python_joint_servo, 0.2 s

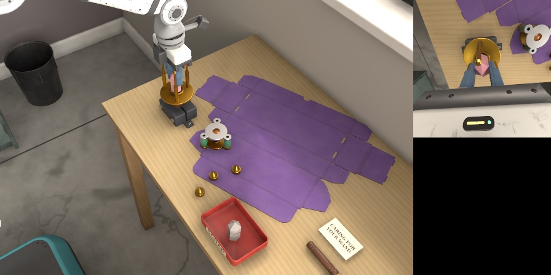R joints 0 45 80 0 54 1, 698 -1 140, 1 0 -100, -3 -100 0, 25. Torso joints 482. Camera 292 -730 926, 36 51 -78, 82 -58 -1
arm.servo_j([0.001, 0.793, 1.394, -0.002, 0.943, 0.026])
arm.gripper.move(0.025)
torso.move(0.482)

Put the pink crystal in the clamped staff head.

arm.servo_j([0.001, 0.805, 1.396, -0.002, 0.929, 0.026])
arm.gripper.move(0.019)
